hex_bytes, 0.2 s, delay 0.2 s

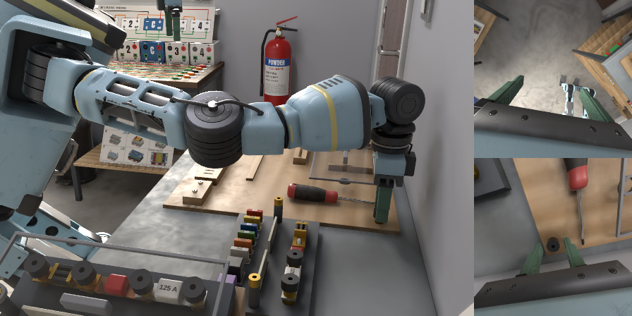R 268 417 744, 0 100 -1, 24 1 97, 42. L -209 209 1530, 0 100 0, 32 0 -95, 110. Base. Camera 1255, 0 39 92, 100 0 0

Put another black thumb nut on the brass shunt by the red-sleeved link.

7FD800805800800800D3C800800800800800800000800800800
